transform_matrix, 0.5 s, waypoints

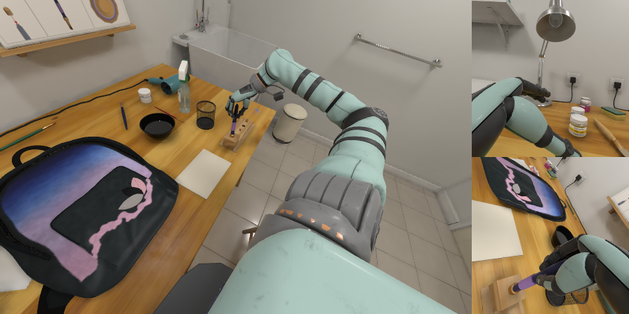R 390 -521 160, 0 0 -100, 71 70 0, 5, tips 13 32 104, 20 48 105, 5 50 105. L 341 449 119, 74 -52 -43, -67 -62 -41, 81, tips 13 10 103, 18 -89 104, 3 -89 105. Base. Head -55 43. Camera 150 -67 532, 26 -60 -76, -80 -57 18
right matrix: -0.702 0.712 -0.004 0.390 0.712 0.702 -0.003 -0.521 0.000 -0.005 -1.000 0.160; gripper: 0.005; thumb: 0.013 0.032 0.104; index: 0.020 0.048 0.105; middle: 0.005 0.050 0.105
left matrix: 0.053 -0.673 0.738 0.341 -0.591 -0.617 -0.519 0.449 0.805 -0.409 -0.431 0.119; gripper: 0.081; thumb: 0.013 0.010 0.103; index: 0.018 -0.089 0.104; middle: 0.003 -0.089 0.105
base: 0.000 0.000 0.000
head: -0.960 0.749

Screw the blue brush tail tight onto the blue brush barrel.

right matrix: 0.234 0.972 -0.006 0.389 0.972 -0.234 -0.005 -0.521 -0.006 -0.005 -1.000 0.156; gripper: 0.000; thumb: 0.015 0.052 0.095; index: 0.018 0.039 0.101; middle: 0.005 0.039 0.100
left matrix: 0.053 -0.673 0.738 0.341 -0.593 -0.616 -0.519 0.449 0.804 -0.410 -0.431 0.119
head: -0.959 0.748
